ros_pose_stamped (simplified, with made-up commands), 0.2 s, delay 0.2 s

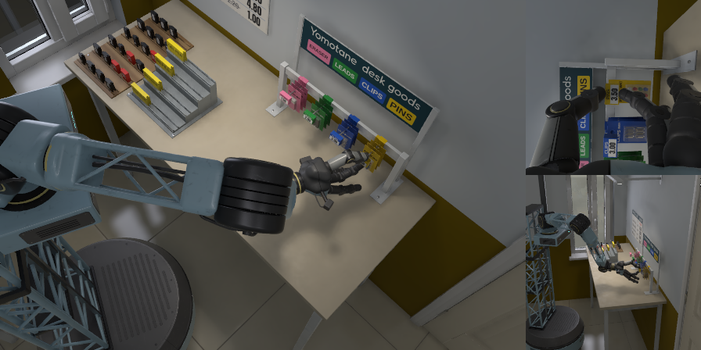R 844 -127 1022, 100 -2 0, 0 2 -100, 21, tips 0 -25 176, 30 98 175, 0 19 177, -30 100 174. Base. Camera 303 -620 2087, 23 45 -86, 92 -39 4
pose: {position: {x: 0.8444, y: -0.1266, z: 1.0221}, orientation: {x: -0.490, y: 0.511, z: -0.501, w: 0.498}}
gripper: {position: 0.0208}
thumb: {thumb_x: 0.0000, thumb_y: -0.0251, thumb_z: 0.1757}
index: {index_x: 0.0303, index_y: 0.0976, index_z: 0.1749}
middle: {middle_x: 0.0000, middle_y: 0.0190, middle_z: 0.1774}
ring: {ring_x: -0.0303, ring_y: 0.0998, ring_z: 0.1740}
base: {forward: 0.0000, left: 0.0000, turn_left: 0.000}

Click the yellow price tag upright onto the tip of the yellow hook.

pose: {position: {x: 0.8426, y: -0.1277, z: 1.0221}, orientation: {x: -0.491, y: 0.511, z: -0.501, w: 0.498}}
gripper: {position: 0.0062}
thumb: {thumb_x: 0.0000, thumb_y: -0.0212, thumb_z: 0.1748}
index: {index_x: 0.0303, index_y: 0.0987, index_z: 0.1741}
middle: {middle_x: 0.0000, middle_y: 0.0139, middle_z: 0.1757}
ring: {ring_x: -0.0303, ring_y: 0.0985, ring_z: 0.1744}
base: {forward: -0.0001, left: 0.0000, turn_left: 0.000}
